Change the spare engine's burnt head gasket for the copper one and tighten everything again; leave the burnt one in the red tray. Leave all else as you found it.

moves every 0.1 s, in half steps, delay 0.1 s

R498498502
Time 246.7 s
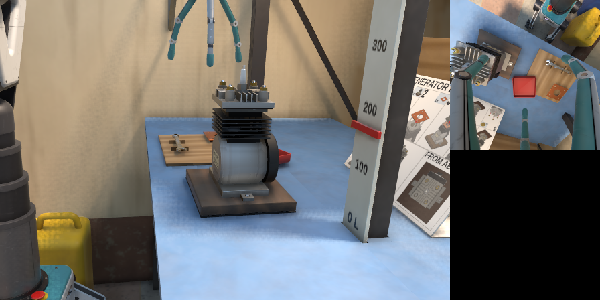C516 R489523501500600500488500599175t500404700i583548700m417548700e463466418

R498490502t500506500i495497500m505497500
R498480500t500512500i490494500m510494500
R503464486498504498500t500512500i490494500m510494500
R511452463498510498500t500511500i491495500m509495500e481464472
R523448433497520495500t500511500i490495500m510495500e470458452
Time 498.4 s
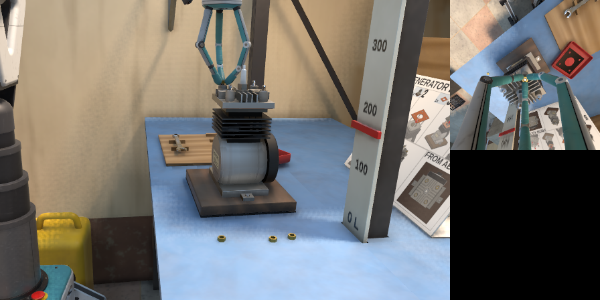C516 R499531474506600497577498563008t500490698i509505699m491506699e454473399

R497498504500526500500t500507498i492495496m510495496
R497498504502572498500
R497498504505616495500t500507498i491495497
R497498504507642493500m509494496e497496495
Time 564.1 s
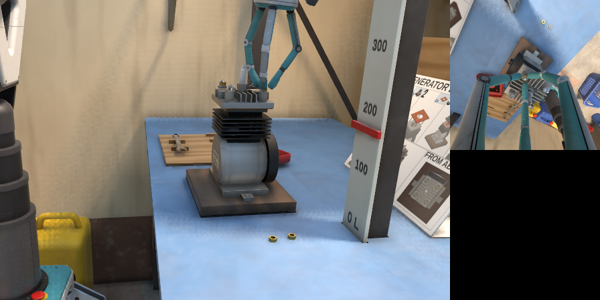C516 R520530461494600504408496462017t500485699i513507699m486508700e457474402

R497498504509356496500i501501500
R498498502507358493500
R498498502507358493500
R498498502509358496500
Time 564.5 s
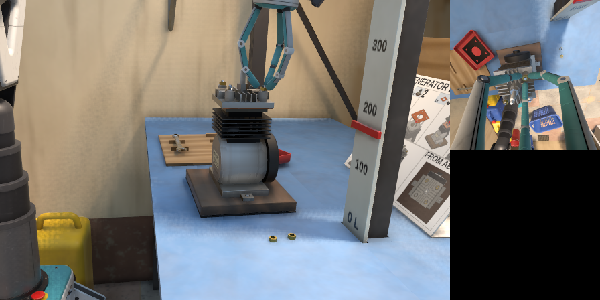C516 R520530461494600503463501407018t500485699i514508699m487508700e457474402

R498496502509358496500
R498496502509358496500
R496498501509358496500
R496498501509356496500
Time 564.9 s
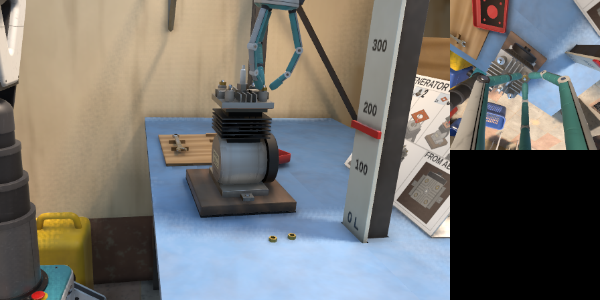C516 R520530461494600504541506409018t500485699i514508699m487508700e457475402

R498498502509356496500t500502500i498499500m503498500
R497500504509358494500t500504500i496498500m505497500
R497504504507374495500
R496506501503450496500t500504500i496498500
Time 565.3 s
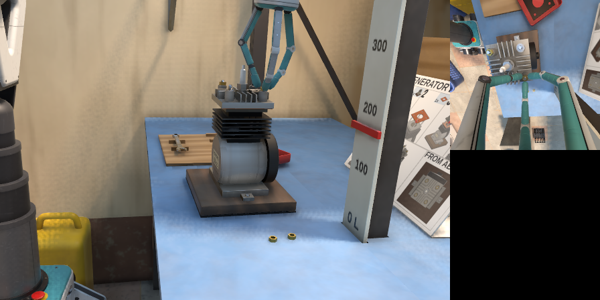C516 R520531461494600504594507466012t500487699i511507699m490506700e457476402

R498504502498538502500t500501499i498499499m504497498e498500498
R498500502493608503500t500505498i493496497m510494496
R498500502491642504500t500508497i490494496m512492495
R497498504491652504500t500509497i487495495m512491495
